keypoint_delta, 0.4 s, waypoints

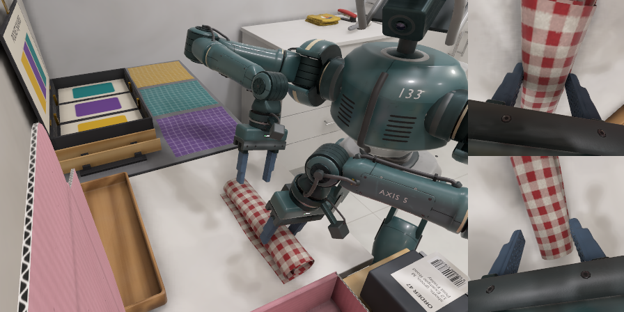R 45 475 581, -15 94 -29, -88 -26 -39, 61. L 91 526 452, -32 94 9, -88 -26 -39, 55. Base. Camera 553, 0 58 81, 100 0 0

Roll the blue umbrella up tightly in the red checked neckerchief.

R504501498495501499496498499 L473496488559527526550489522 B500500500
